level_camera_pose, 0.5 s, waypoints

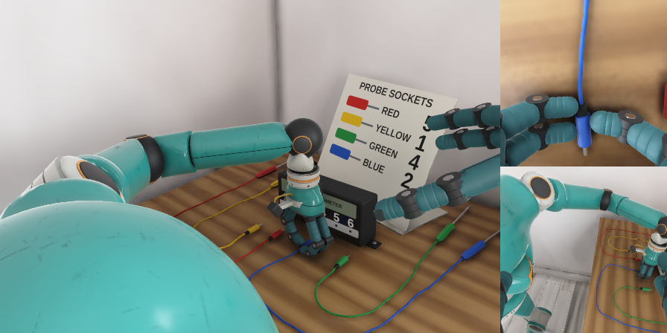R 148 191 408, -71 42 57, 57 -13 81, 126, tips 0 -75 146, 12 74 147, -12 74 147. L 74 546 809, 0 100 0, -56 0 83, 9, tips 0 14 129, 12 -12 130, -12 -13 130. Camera 545, -3 41 91, 100 6 0
R537548352429542557557487581126t500500500i500500500m500500500 L519636452500600500444500583009t500500500i500500500m500500500

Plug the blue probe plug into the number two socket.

L518637452500600499444500583000t500491494i500508496m500508496
